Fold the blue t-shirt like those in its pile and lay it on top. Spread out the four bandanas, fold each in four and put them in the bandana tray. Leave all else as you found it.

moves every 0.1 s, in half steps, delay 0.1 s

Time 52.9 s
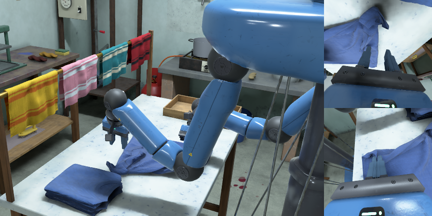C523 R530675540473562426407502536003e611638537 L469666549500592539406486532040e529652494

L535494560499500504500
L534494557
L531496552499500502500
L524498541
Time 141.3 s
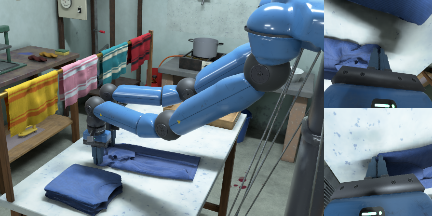C523 R455688587502600499597497474007e533621579 L448688550502600500403502526006e514625506

R527468493504500513500 L523468493504500513500
R533462492505500515500 L529460491503500516495
R537456490505500517500 L530456490503500516500
R537454490505500517500 L530456490503500516500
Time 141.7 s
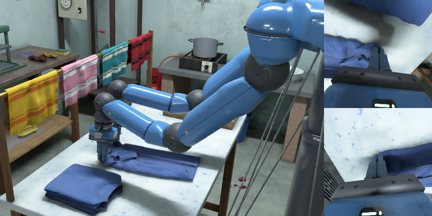C523 R460682586493600502596507474006e544633577 L453682549493600502404493526006e522634502

R537456490505500515500 L533456492503500516500
R539456490504500513500 L533458492505500515500
R539456490505500515500 L535458491505500515500
R539458490505500515500 L537458490503500516500
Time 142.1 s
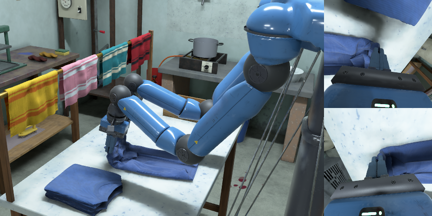C523 R468672583480598505595520475006e555641575 L460672547480598505405480525004e532641498

R539458490502500514500 L537460490503500516500
R539458490502500514500 L536460488505500515500
R539460490505500515500 L537462490504500513500
R541462489505500515500 L537464490503500516500
